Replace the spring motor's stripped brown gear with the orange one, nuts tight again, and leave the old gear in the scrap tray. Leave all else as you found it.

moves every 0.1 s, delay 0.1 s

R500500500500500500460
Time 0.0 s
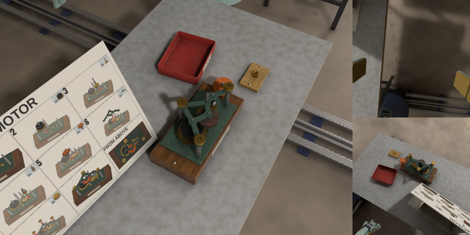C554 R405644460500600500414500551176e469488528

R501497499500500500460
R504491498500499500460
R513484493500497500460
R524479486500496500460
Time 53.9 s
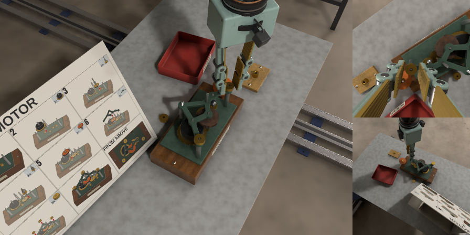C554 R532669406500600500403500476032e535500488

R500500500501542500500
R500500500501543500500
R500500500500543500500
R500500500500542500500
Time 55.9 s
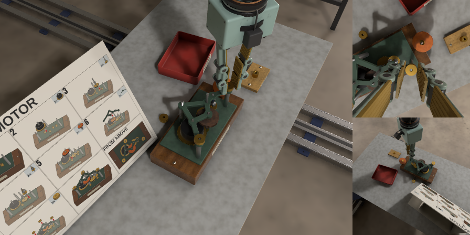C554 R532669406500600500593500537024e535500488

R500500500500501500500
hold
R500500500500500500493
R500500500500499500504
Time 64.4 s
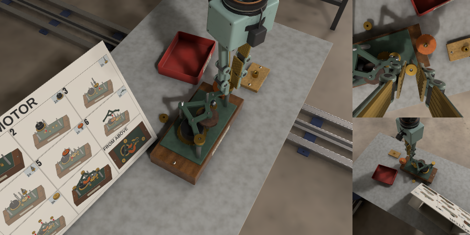C554 R532669406500600500578500563024e535500488

R501500500500458500500
R501500500500458500500
R500500500500458500500
R500500500500458500500
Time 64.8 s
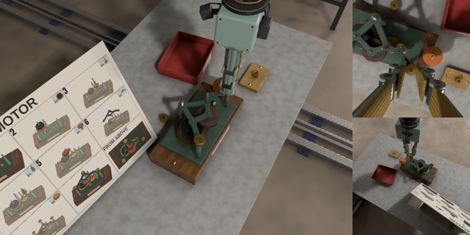C554 R532669406500600500527500596024e535500488

R500500500500458500500
R501500500500457500500
R501500500500458500500
R501500501500458500500
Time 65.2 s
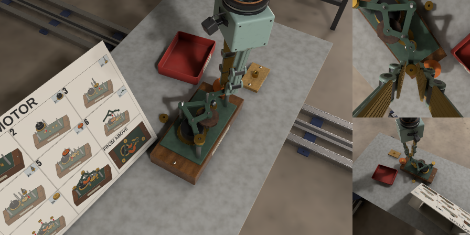C554 R532669406500600500466500594024e535500488

R500500501500458500500
R500500501500457500500
R500500501500458500500
R501500501500458500500
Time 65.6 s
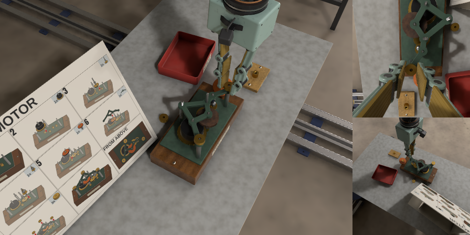C554 R532669406500600500418500557024e535500488

R500500501501458500500
R500500501501458500500
R500500501501458500500
R500500501500458500500
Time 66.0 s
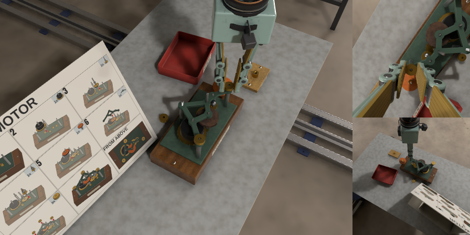C554 R532669406500600500400500499024e535500488

R500500501500458500500
R500500501500458500500
R500500501500458500500
R500500501500458500500
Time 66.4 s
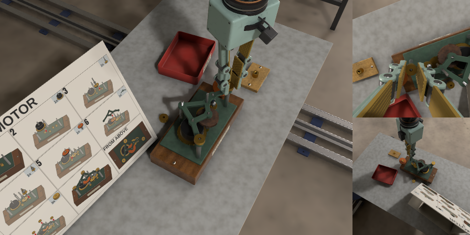C554 R532669406500600500419500441024e535500488

R500500501500458500500
R500500501500458500500
R500500501500458501500
R500500500500458501500
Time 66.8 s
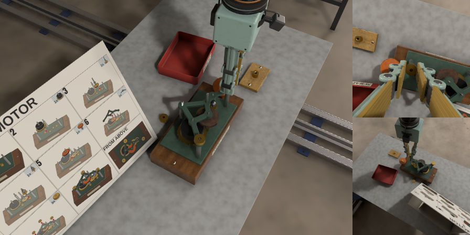C554 R532669406500600500468500405024e535499488

R500500500500457500500
R499500500500464499510
R499500500500480500508
hold
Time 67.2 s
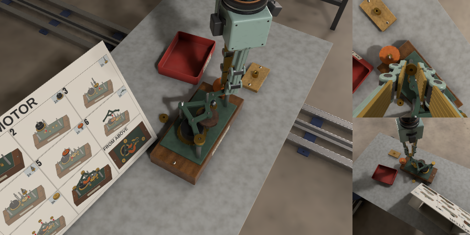C554 R532669406501600500522500402025e535499488

hold
R500500500500507500500
R501500500500522500500
R500500500500536500500
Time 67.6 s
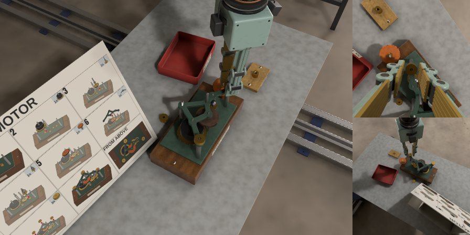C554 R532669406500600500517500401032e535499488

R500500500500542500500
R500500500500543500500
R500500500500542500500
R500500500500542500500
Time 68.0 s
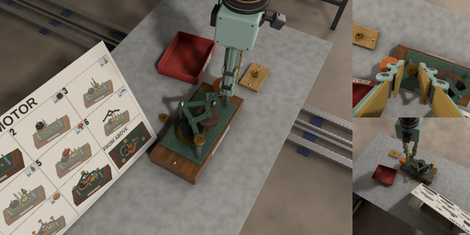C554 R532669406500600500458500409032e535499488

R500500500500542500500
R500500500500542500500
R500500500500542500500
R500500500500542500500
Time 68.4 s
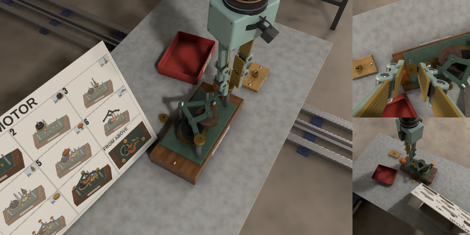C554 R532669406500600500413500450032e535499488

R500500500500542500500
R500500500500542500500
R500500500500541500500
R500500500500542500500
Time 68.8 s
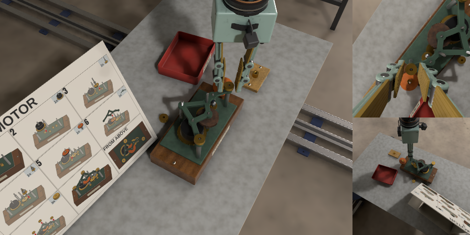C554 R532669406500600500400500509032e535499488

R500500500500542500500
R500500500500542499500
R500500500500541499500
R500500500500542500500
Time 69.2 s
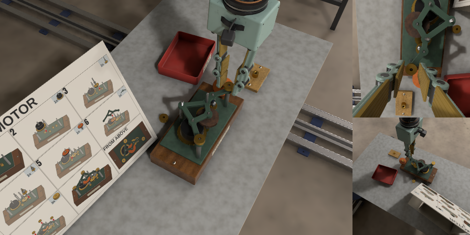C554 R532669406500600500424500565032e535500488

R500500500500542500500
R500500500500542500500
R500500500500541500500
R501500500500542500500
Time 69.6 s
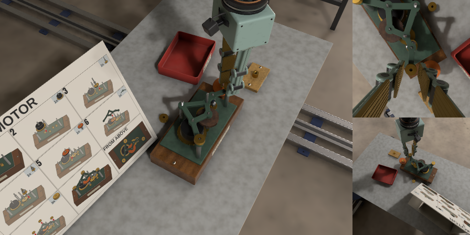C554 R532669406500600500475500597032e535500488

R500500500500542500500
R500500500500542500500
R500500500500542500500
R500500500500542500500
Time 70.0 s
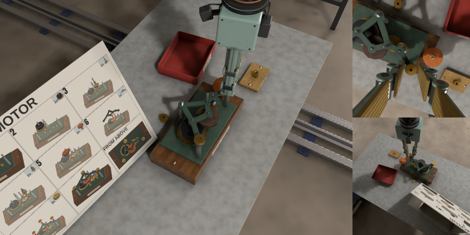C554 R532669406500600500535500594032e535500488

R500500500500542500500
R500500500500541500500
R500500500500541500487
R500500500500532500500
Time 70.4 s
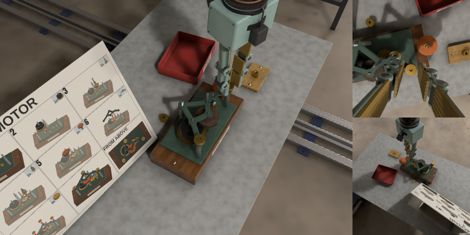C554 R532669406500600500582500557032e535500488

R500500500500517500500
R500500500500506500500
hold
hold
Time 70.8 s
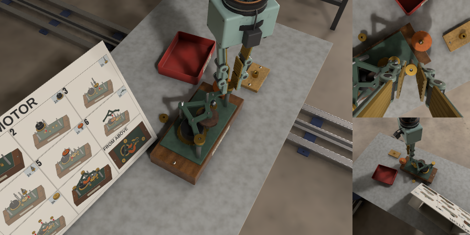C554 R532669406500600500594500535024e535500488

R500500500500500500493
hold
R500500500500500500504
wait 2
R500500500500483500500
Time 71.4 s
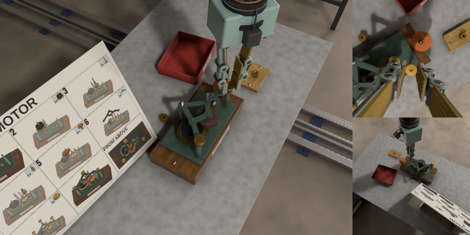C554 R532669406500600500594500535024e535500488

R500500500500465500500
R500500500500457500500
R500500500500458500500
R500500500500458500500
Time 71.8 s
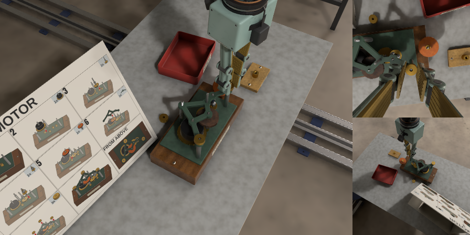C554 R532669406500600500567500574024e535500488

R500500500500458500500
R500500500500458500500
R500500500500458500500
R501500500500458500500
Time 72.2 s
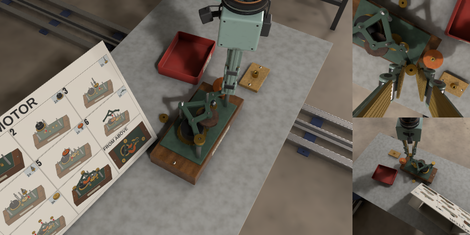C554 R532669406500600500512500599024e535500488

R501500500500458500500
R500500500500458500500
R500500500500458500500
R500500501500457500500
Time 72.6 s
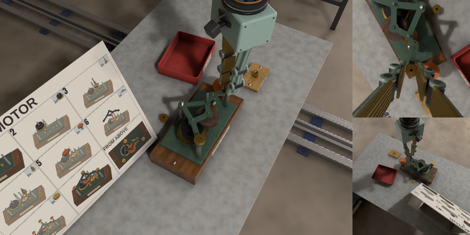C554 R532669406500600500453500588024e535500488

R501500501500457500500
R500500501500458500500
R500500501500458500500
R500500501500458500500
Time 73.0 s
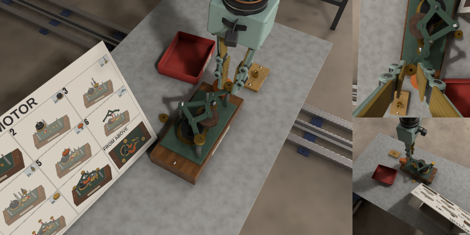C554 R532669406500600500410500544024e535500488

R500500501500458500500
R500500501500458500500
R500500501501458500500
R500500501501458500500
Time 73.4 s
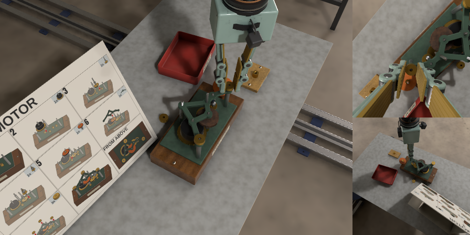C554 R532669406500600499401500484024e535499488

R500500501500458500500
R500500501500458500500
R500500501500458500500
R500500500501457500500
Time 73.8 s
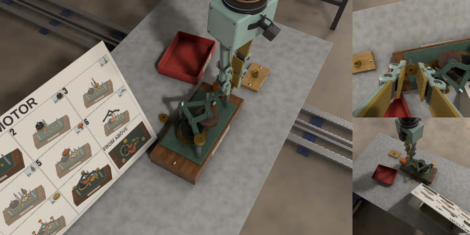C554 R532669406500600500429500430024e535499488

R500500501500458500500
R500500500500458500500
R500500500500458500500
R500500500500457500500
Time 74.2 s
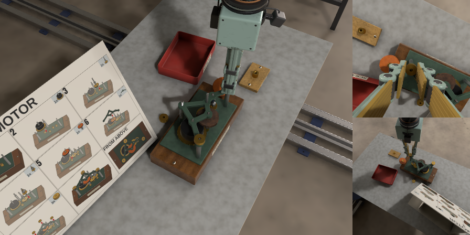C554 R532669406500600500483500402024e535499488

R500500500500464500510
R500500500500480501508
hold
hold
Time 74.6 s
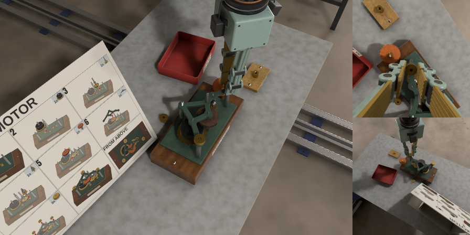C554 R532669406500600500524500403030e535500488

hold
hold
R500500500500507500500
R500500500500522500500
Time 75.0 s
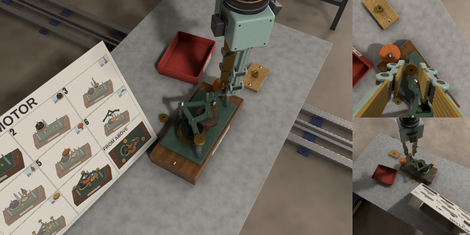C554 R532669406500600500523500403032e535500488

R500500500500536500500
R500500500500541500500
R500500500500542500500
R500500500500542500500
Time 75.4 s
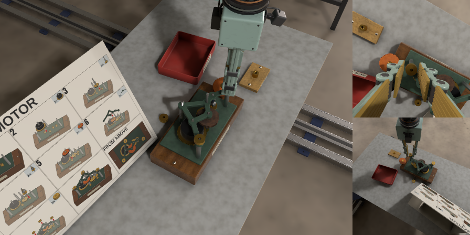C554 R532669406500600500473500404032e535500488

R500500500500542500500
R500500500500542500500
R500500500500542500500
R500500500500542500500
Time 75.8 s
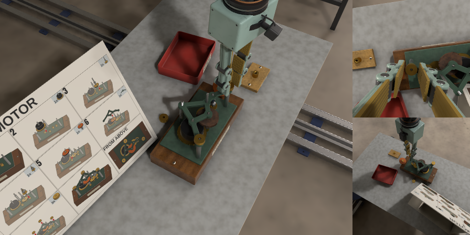C554 R532669406500600500422500437032e535500488

R500500500500541500500
R500500500500542500500
R500500500500542500500
R500500500500542500500
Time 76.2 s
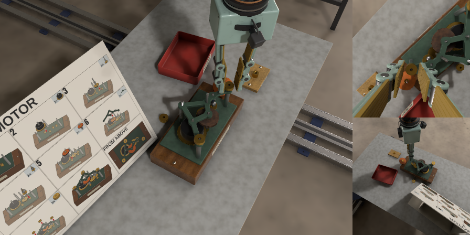C554 R532669406500600500400500494032e535500488

R500500500500541500500
R500499500500542500500
R500499500500542500500
R500500500500542500500
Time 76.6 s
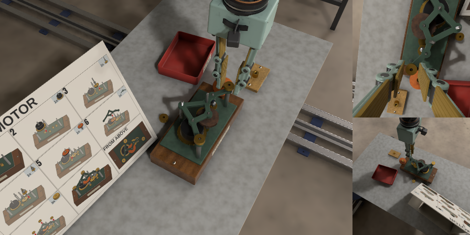C554 R532669406500600500415500552032e535500488

R500501500500541500500
R500500500500541500500
R500500500500542500500
R500500500500542500500
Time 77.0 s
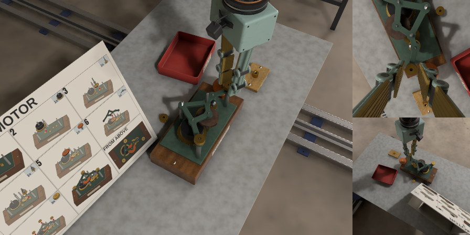C554 R532669406500600500460500592032e535500488

R500500500500542500500
R500500500500542500500
R500500500500542500500
R500500500500542500500
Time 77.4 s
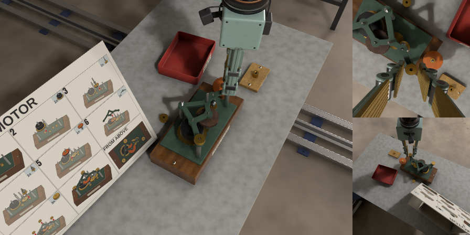C554 R532669406500600500520500598032e535500488

R500500500500542500500
R500500500500541500500
R500500500500541500500
R500500500500542500487
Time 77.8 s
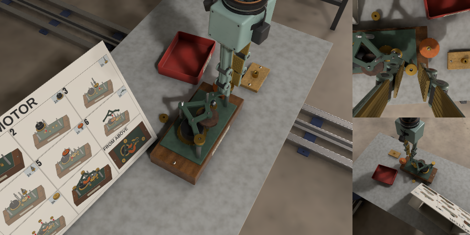C554 R532669406500600500573500569032e535500488

R500500500500532500500
R500500500500517500500
R500499500500506500500
hold
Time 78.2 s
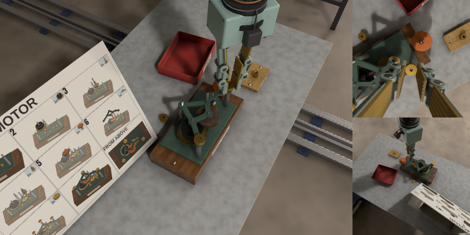C554 R532669406500600500593500536023e535500488

hold
R500499500500500500493
R500499500500500500504
hold
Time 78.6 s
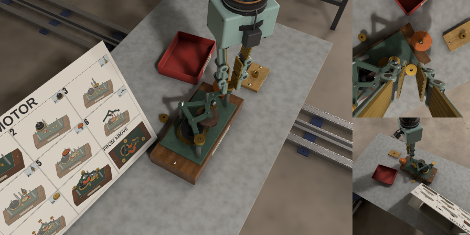C554 R532669406500600500594500535023e535500488

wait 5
R500498500500483500500
R500498500500465500500
R500498500500458500500
R500498500500458500500
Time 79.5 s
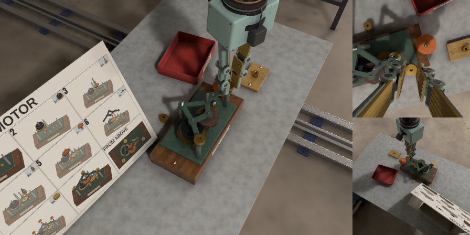C554 R532669406500600500578500563023e535500488

R500498500500458500500
R500498500500458500500
R500498500500458500500
R500498500500458500500
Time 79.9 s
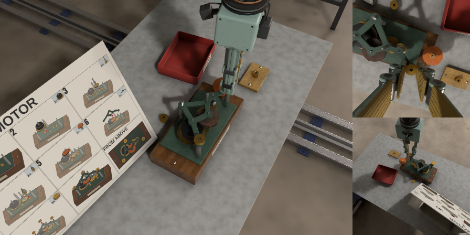C554 R532669406500600500527500596023e535500488

R500498500500457500500
R500498500500458500500
R500498500500458500500
R500498500500458500500
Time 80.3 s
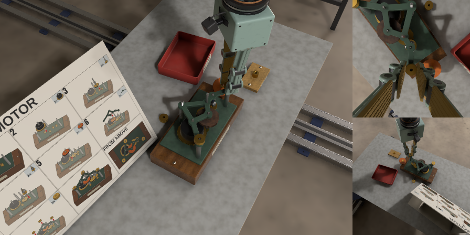C554 R532669406500600500466500594023e535500488

R500498500500458500500
R500498500500458500500
R500498500500458500500
R500498500500458500500
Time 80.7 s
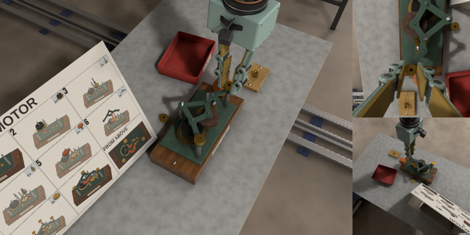C554 R532669406500600500418500557023e535500488

R500498500500457500500
R500498500500458500500
R500498500500458500500
R500498500500458500500
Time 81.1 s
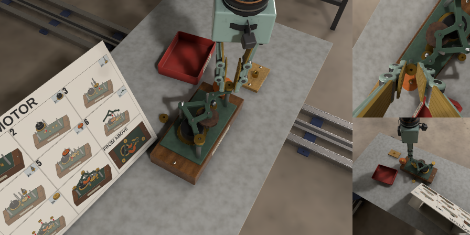C554 R532669406500600500400500499023e535500488

R500498500500458500500
R500498500500458500500
R500498500500457500500
R500498500500458500500
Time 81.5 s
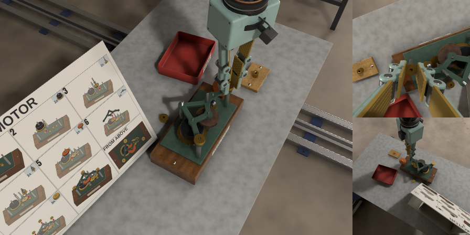C554 R532669406500600500419500442023e535500488

R500498500500458500500
R500498500500458500500
R500498500500457500500
R500498500500458500500
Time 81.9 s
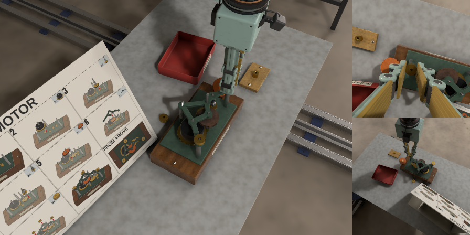C554 R532669406500600500468500405023e535500488

R500498500500458500500
R500498500500464500510
R500498500500480500508
hold
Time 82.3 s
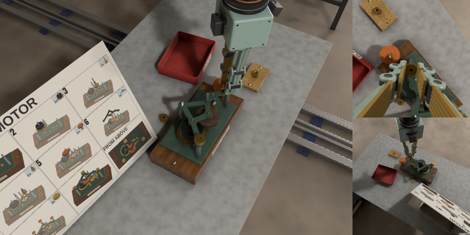C554 R532669406500600500522500403025e535499488

hold
R500501501500507500500
R500501501500522500500
R500500500500536500500
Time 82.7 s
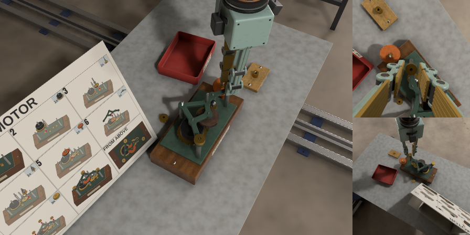C554 R532668406500600500517500401031e535499488

R500500500500542500500
R500500500500542500500
R500500500500542500500
R500500500500542500500
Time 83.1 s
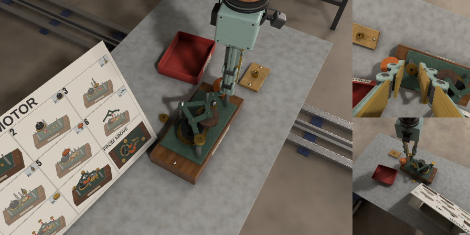C554 R532668406500600500459500409031e535499488

R500500500500542500500
R500500500500542500500
R500500500500542500500
R500500500500542500500
